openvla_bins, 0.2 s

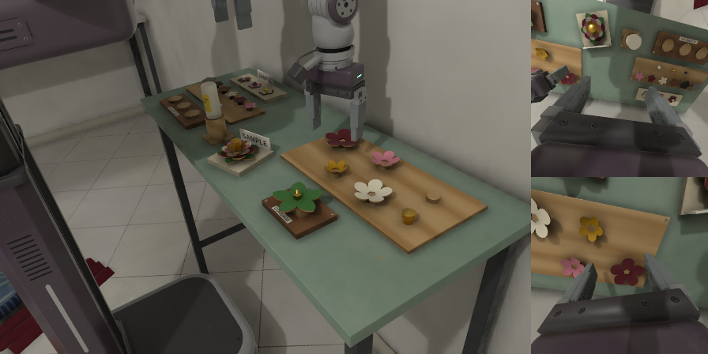R 133 -95 761, 11 83 54, -76 -28 58, 82. L -67 -318 799, 11 83 55, -50 -43 75, 94. Base. Camera 423, -11 -83 -55

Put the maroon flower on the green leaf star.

139 123 149 127 119 122 223 128 128 128 128 128 128 255 128 128 128
